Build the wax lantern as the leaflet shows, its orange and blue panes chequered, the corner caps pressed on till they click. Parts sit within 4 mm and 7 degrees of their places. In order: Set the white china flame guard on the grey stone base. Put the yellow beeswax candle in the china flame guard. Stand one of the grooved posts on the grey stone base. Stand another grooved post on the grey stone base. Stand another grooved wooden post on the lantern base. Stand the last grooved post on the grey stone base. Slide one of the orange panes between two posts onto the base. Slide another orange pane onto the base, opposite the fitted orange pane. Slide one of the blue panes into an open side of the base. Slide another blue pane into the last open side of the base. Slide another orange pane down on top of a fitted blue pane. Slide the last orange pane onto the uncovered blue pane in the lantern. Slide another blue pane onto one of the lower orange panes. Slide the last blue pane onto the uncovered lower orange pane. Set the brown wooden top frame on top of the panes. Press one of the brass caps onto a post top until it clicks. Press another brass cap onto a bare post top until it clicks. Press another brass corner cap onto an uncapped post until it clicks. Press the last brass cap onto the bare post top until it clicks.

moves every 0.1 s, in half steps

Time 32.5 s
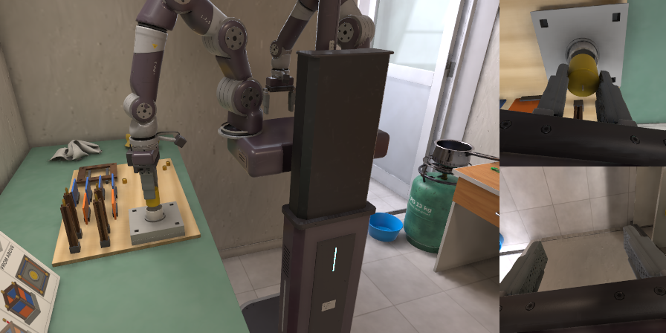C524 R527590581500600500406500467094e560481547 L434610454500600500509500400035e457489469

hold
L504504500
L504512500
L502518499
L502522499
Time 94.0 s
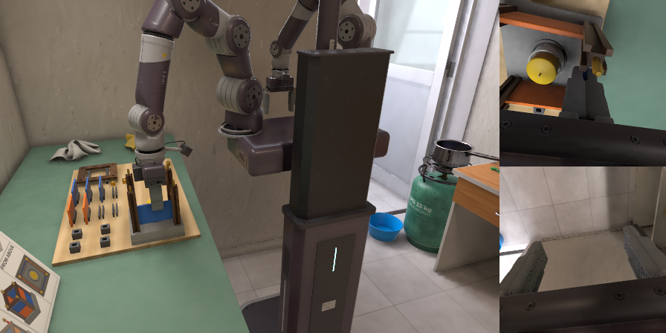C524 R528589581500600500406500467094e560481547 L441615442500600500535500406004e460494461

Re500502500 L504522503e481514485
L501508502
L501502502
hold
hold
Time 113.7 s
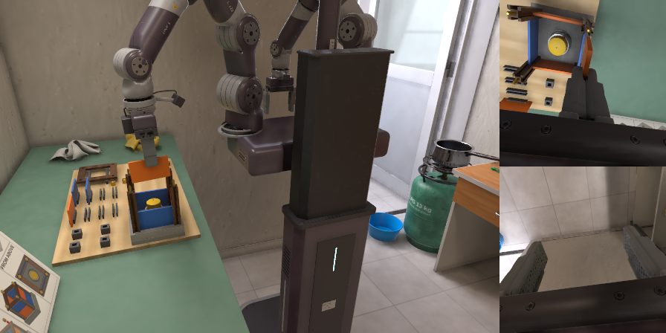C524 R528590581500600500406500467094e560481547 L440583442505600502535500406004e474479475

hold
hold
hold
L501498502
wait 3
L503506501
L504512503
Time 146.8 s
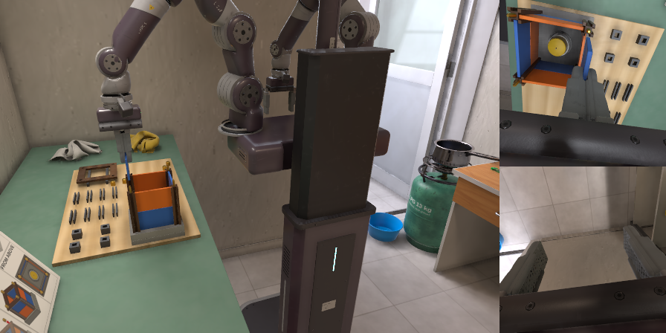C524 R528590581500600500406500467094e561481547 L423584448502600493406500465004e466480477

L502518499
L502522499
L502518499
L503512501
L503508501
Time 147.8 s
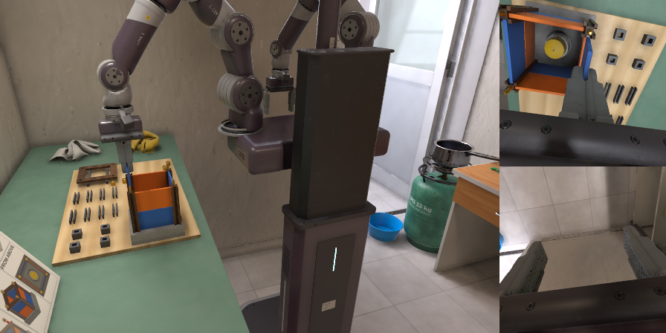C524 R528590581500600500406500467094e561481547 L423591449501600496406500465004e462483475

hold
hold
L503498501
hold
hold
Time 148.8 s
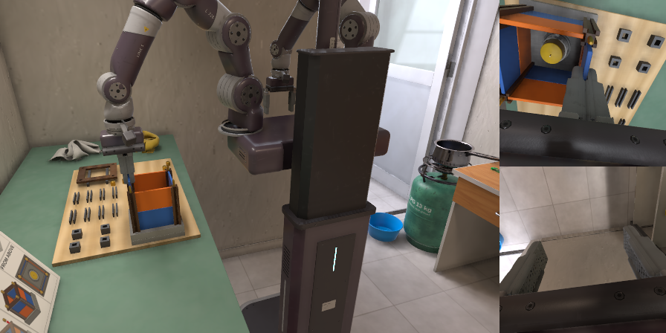C524 R528590581500600500406500467094e561481547 L423599448501600500406501465004e459486471

L503546501
L503528501
L503510501
hold
hold
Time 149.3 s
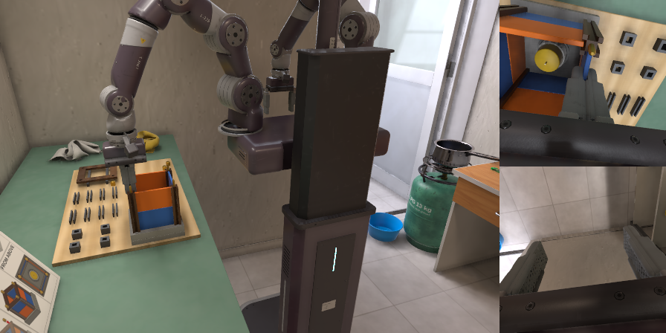C524 R528590581500600500406500467094e561481547 L423604448500600500406500465004e455490469

L503500501
L503500501500500500513
hold
hold
hold
L503494501
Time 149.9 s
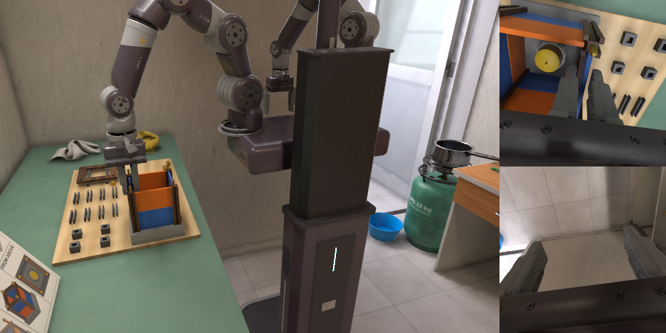C524 R528590581500600500406500467094e561481547 L423605448500600500406500465017e455490469

L501484502
L500470500500498500500
L499446503500488500503
L498428505500476500505
L492430515500468500500
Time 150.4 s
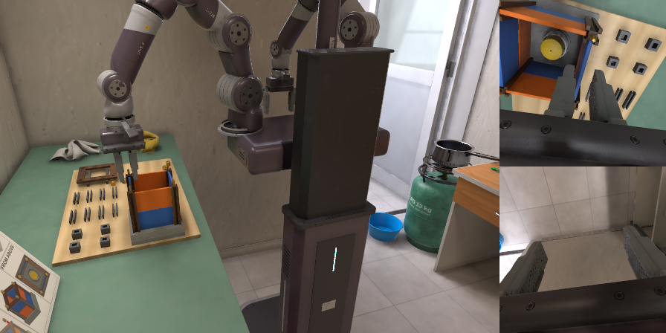C524 R528590581500600500406500467094e561481547 L423594448500600500410500457022e461484473

L482446527500464500503
L470470539500462500500
L464494549502462499503
L457514561502462499500
L450530571501462502500
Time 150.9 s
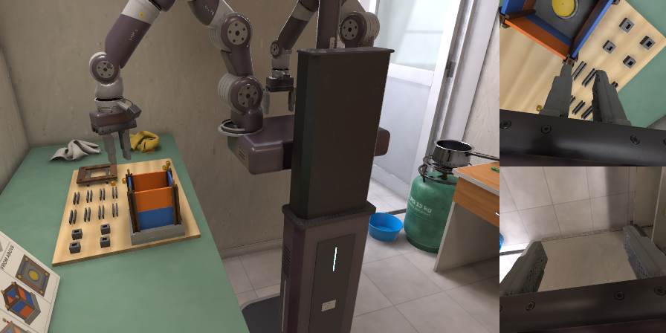C524 R528590581500600500406500467094e561481547 L414588460501600500431500428028e459483479

L448540575501462502500
L444542577501462502505
L446542576501462502500
L447544578501462502503
L446544576501462502500
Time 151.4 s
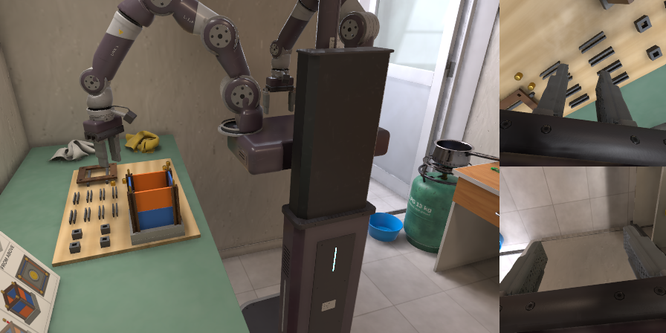C524 R528590581500600500406500467094e561481547 L398600480501600499461499408036e444491487

L446542576501462502503
L446542576501462502500
L446542576502464504503
L444542577502462504500
L446542576501462502500
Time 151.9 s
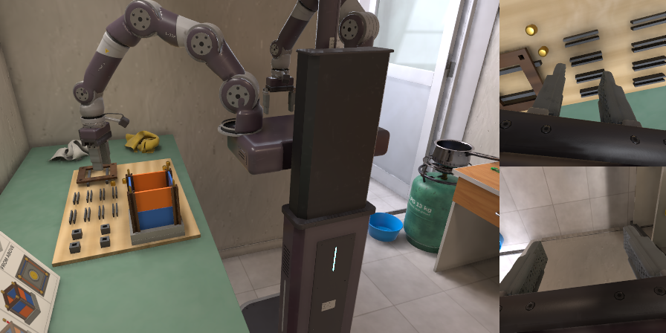C524 R528590581500600500406500467094e561481547 L384610499500600499493499400042e431505498

L448542570501462502500
L452540566502462504504
L459540558502466504500
L467538545503472501500
L477532531503480501500
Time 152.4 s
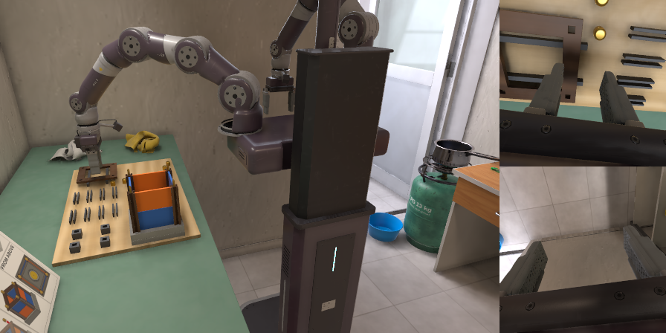C524 R527590581500600500406500467094e561481547 L369623518501600499530499404046e422522507

L488526517501488502500
L496512506
hold
hold
L504498498501500502500
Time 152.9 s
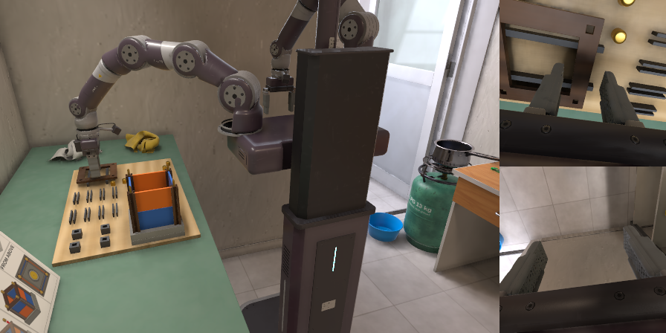C524 R528590581500600500406500467094e561481547 L367626520500600500535500406046e420526509

hold
hold
hold
hold
L499512498
L499526498
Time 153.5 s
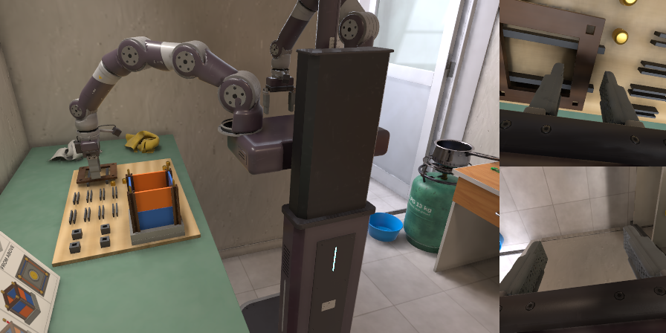C524 R528590581500600500406500467094e561481547 L367629520500600500535500406046e420527509

L501530497
L501526497
L502514499
L502502499
hold
L504498498500500500468
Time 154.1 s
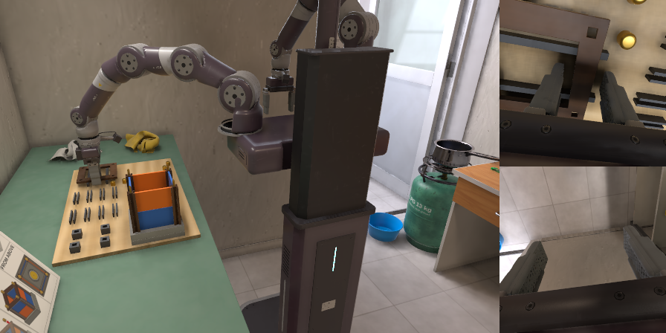C524 R528590581500600500406500467094e561481547 L367634520500600500535500406046e419531509

hold
hold
hold
hold
hold
L502484499
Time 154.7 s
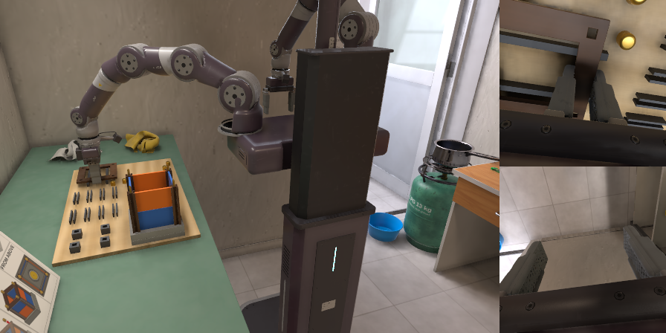C524 R527590581500600500406500467094e561481547 L367633520500600500535500406022e419531509

L502466499
L506440495
L512420488
L526412472
L541414456
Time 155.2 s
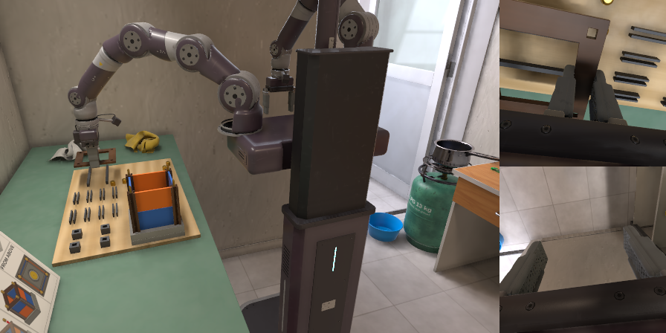C524 R527590581500600500406500467094e561481547 L371615516499600500535500406022e424517507

L555432440
L564448431
L568460426
L570466421
L570468421
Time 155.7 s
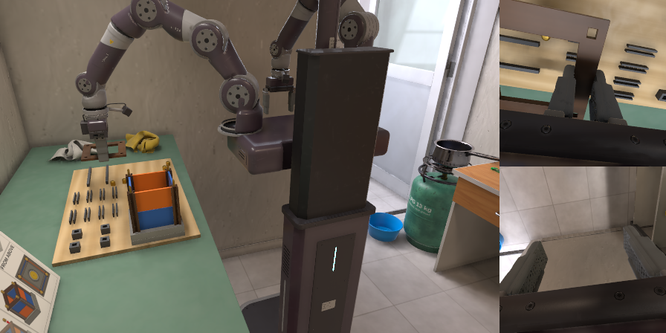C524 R527590581500600500406500467094e561481547 L388603497499600500535501406022e436498496

L571470423
L573470422
L570468421
L572468420
L571468423
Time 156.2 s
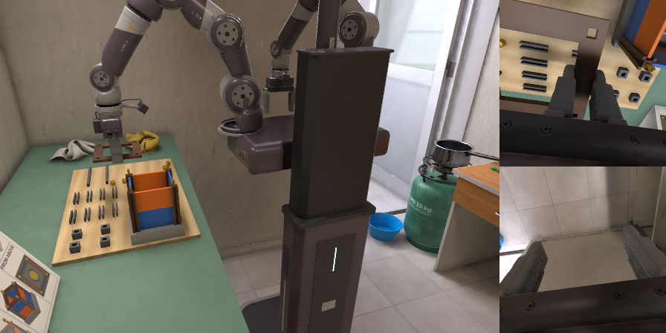C524 R528590581500600500406500467094e561481547 L408595476499600500535501406022e451487486

L571468423
L571470423499500498500
L570470421
L570470421
L573474422
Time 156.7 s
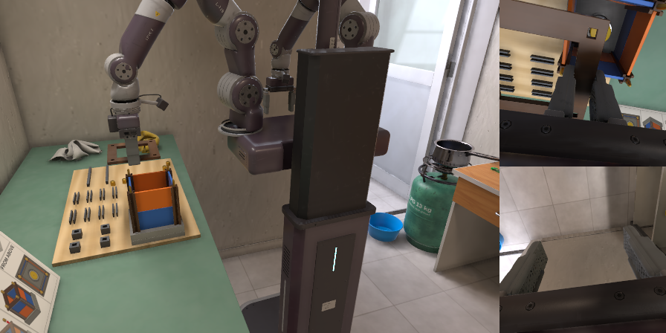C524 R528590581500600500406500467094e560481547 L425588457499600501534501406022e467480479

L571482423
L562508431
L549536449
L528540471
L512532488
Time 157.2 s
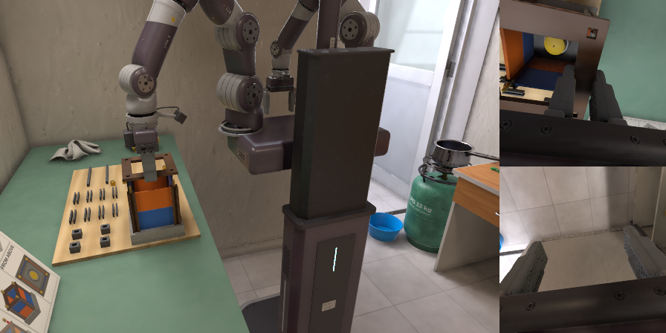C524 R528590580500600500406500467094e561481547 L439593441500600500535500406022e471481472

L504518498
hold
hold
hold
L503506501
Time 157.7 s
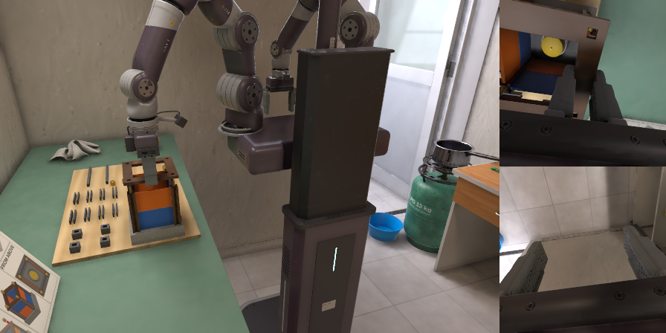C524 R528590581500600500406500467094e561481547 L439595441500600500535500406022e469482471

L503514501
L501518502
L501520502
L503520501
L503516501
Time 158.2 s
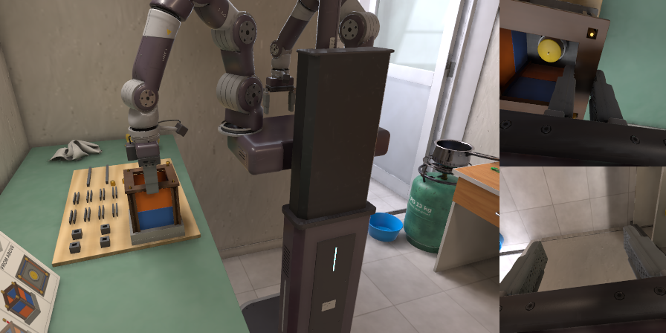C524 R528590581500600500406500467094e561481547 L439600441500600500535500406022e467485468

L503508501
hold
hold
L501500502500500500513
hold
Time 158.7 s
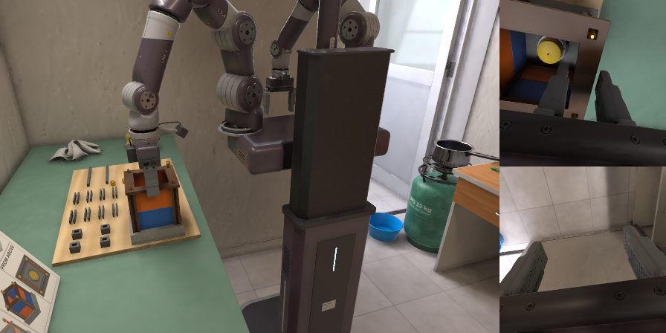C524 R528590581500600500406500467094e561481547 L439601441500600500535500406035e466486467

hold
hold
L502490499
L502478499
L502456504
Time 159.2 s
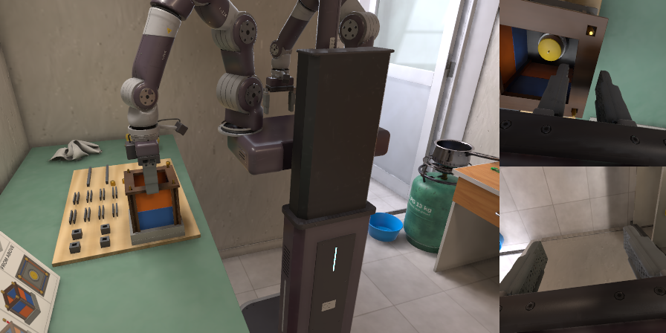C524 R528590580500600500406500467094e561481547 L439598441500600500535500406035e467485468

L497430508
L486424527500500500497
L471442554
L458474577
L451508586
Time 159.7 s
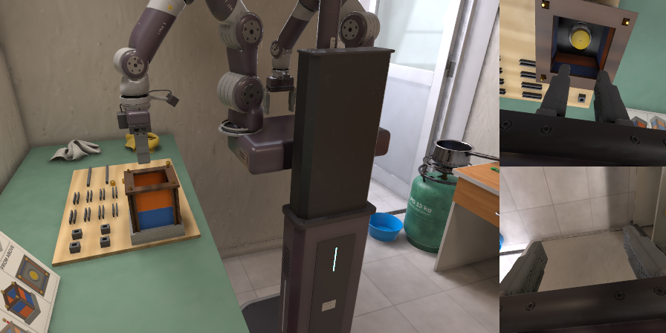C524 R528590581500600500406500467094e561481547 L431585454500600499535499406032e473478479

L449530587
L449538587
L449540587
L452540588
L452540588
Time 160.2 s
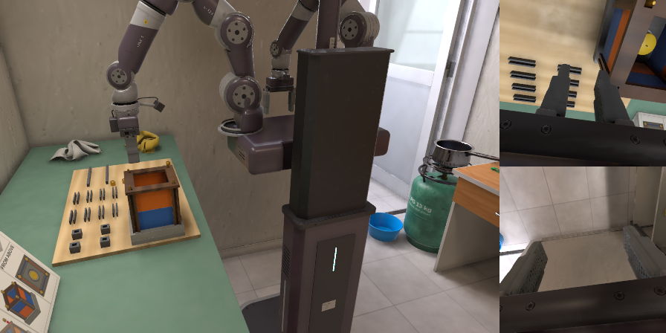C524 R528590581500600500406500467094e561481547 L417595477501600499535499406032e460483485

L452540588
L452540588504500503497
L452540588
L452540588501500502500
L452540588
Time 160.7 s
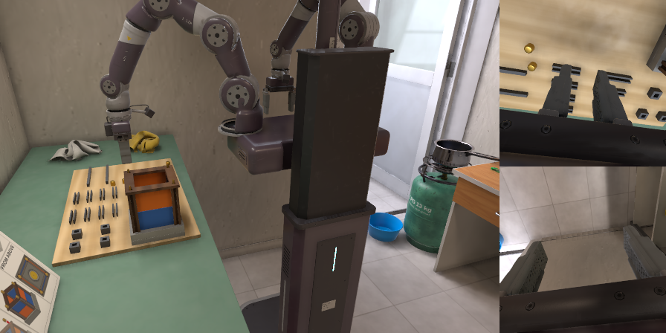C524 R528590581500600500406500467094e561481547 L402606501500600499535499406029e445493496

L453544586
L456550582
L461560570
L470572553
L485566532
